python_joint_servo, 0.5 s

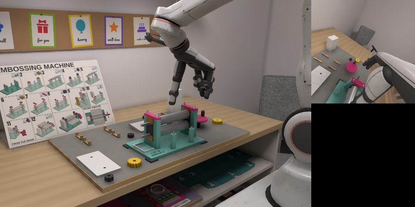R joints -9 0 114 -67 90 88, 519 -76 173, 5 -3 -100, -3 -100 3, 136, tips 22 -13 176, 32 146 178, 8 142 178, -14 57 94, -30 55 84. Torso joints 476. Base. Camera -160 634 415, 75 -61 -27, -63 -78 2
arm.servo_j([-0.150, 0.006, 1.983, -1.161, 1.566, 1.543])
arm.gripper.move(0.136)
arm.move_thumb(0.022, -0.013, 0.176)
arm.move_index(0.032, 0.146, 0.178)
arm.move_middle(0.008, 0.142, 0.178)
arm.move_ring(-0.014, 0.057, 0.094)
arm.move_little(-0.030, 0.055, 0.084)
torso.move(0.476)
base.move(0.000, 0.000, 0.000)

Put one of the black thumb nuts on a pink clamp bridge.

arm.servo_j([-0.140, 0.013, 1.971, -1.152, 1.490, 1.492])
arm.gripper.move(0.131)
arm.move_thumb(0.021, -0.008, 0.177)
arm.move_index(0.034, 0.139, 0.179)
arm.move_middle(0.009, 0.141, 0.178)
